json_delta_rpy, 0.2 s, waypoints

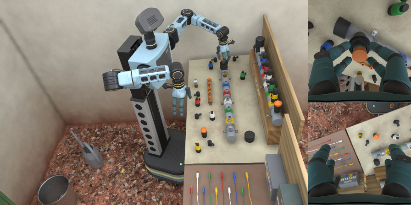R 351 -318 389, 0 0 -100, 0 100 0, 112, tips 19 -66 131, 19 66 131, -19 66 131, -19 -66 131. L 368 422 150, 0 -1 -100, 71 -70 1, 35, tips 19 26 132, 19 -25 131, -19 -25 131, -19 26 131. Base. Camera 828 -1234 1380, -43 61 -67, 89 41 -20

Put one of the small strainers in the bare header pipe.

{"right": {"position": {"x": -0.4, "y": -0.1, "z": 0.1}, "rotation": {"roll": 0.0, "pitch": -0.1, "yaw": 0.0}}, "left": {"position": {"x": -0.6, "y": -0.6, "z": 33.1}, "rotation": {"roll": 0.8, "pitch": 0.1, "yaw": 0.2}, "thumb": {"thumb_x": 0.2, "thumb_y": 0.2, "thumb_z": -0.2}, "index": {"index_x": 0.0, "index_y": -0.2, "index_z": 0.0}, "middle": {"middle_x": 0.0, "middle_y": -0.3, "middle_z": 0.2}, "ring": {"ring_x": 0.0, "ring_y": 1.0, "ring_z": -0.1}}, "base": {"forward": -0.1, "left": 0.0, "turn_left": 0.0}}
